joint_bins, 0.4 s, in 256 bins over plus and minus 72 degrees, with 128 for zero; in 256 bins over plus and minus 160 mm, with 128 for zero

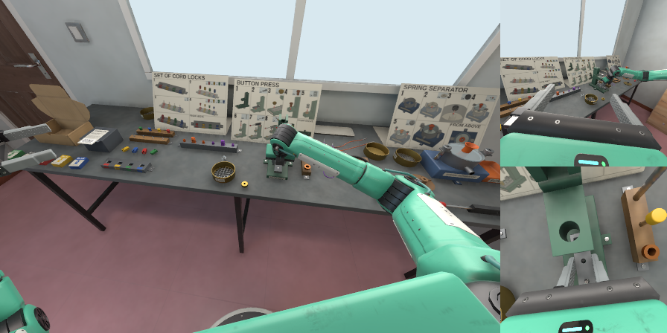R joints 56 38 -60 97 -138 91 67, 682 -246 43, 38 -14 -91, -34 -94 0, 31. L joints 28 32 27 103 103 -89 138, 568 394 328, 49 -87 -7, -87 -49 -7, 110. Torso joints 573. Camera 136 -15 587, 70 -13 -70, -19 -98 0

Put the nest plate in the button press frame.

127 128 127 127 127 126 128 0 128 128 128 128 128 128 128 255 128
